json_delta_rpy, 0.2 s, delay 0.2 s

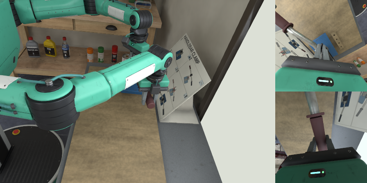R 728 -113 148, 0 -1 -100, 99 15 -1, 32. L 660 79 193, -6 -4 -100, -69 72 1, 5. Base. Camera 588 -690 699, 11 75 -65, 99 -4 13

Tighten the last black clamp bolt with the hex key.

{"right": {"grip": 0.00}, "left": {"position": {"x": 6.8, "y": 7.2, "z": 8.7}, "rotation": {"roll": 0.2, "pitch": -0.4, "yaw": 4.5}, "grip": 0.00}}
